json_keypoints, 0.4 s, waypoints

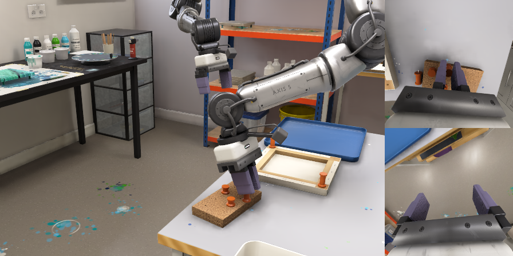R 201 -54 158, -10 24 -97, 92 38 0, 94. L 341 383 55, -18 33 -92, 88 47 0, 14. Base. Camera 757 1032 462, -38 -86 -34, -92 40 0
{"right": {"points": [212.9, -83.0, 274.4, 148.5, -76.0, 158.4, 253.9, -32.5, 158.6]}, "left": {"points": [363.1, 342.5, 166.3, 356.6, 390.8, 55.3, 326.4, 374.6, 55.3]}, "base": [0.0, 0.0, 0.000]}

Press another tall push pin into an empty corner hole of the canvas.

{"right": {"points": [213.0, -84.8, 274.7, 148.7, -78.0, 158.6, 254.0, -34.5, 158.7]}, "left": {"points": [373.8, 318.2, 163.6, 352.8, 378.1, 61.2, 335.2, 368.6, 61.3]}, "base": [-0.1, -0.1, 0.000]}
